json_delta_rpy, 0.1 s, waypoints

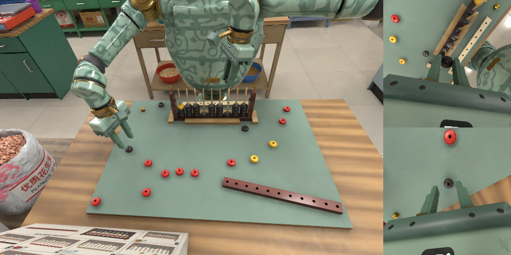R 496 -278 69, 5 15 -99, 94 -34 -1, 36. L 344 50 191, 6 -17 -98, -94 -34 0, 24. Base. Camera 902 6 563, -68 -11 -73, -8 99 -8

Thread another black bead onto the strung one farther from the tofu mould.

{"right": {"position": {"x": 0.0, "y": -0.1, "z": -8.0}, "rotation": {"roll": -0.5, "pitch": 0.0, "yaw": 0.0}}, "left": {"position": {"x": -0.1, "y": 0.1, "z": -24.3}, "rotation": {"roll": 0.0, "pitch": 0.1, "yaw": -0.2}, "grip": 0.00}, "base": {"forward": -0.6, "left": 0.0, "turn_left": 0.0}}
